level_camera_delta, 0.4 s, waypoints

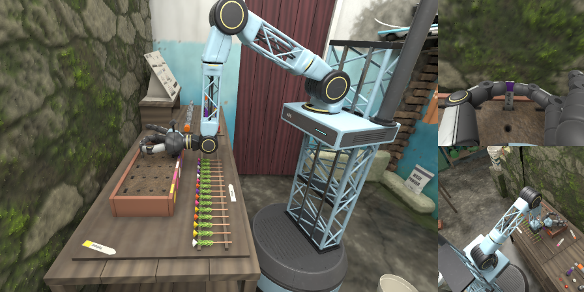R -303 408 821, -100 4 -5, -5 1 100, 11, tips 0 -20 158, 30 115 164, 0 14 160, -30 116 165. Camera 553, 2 44 90, 100 -4 0

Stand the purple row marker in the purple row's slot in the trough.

R500506500500500500502t500499500i500500500m500501500r500500500
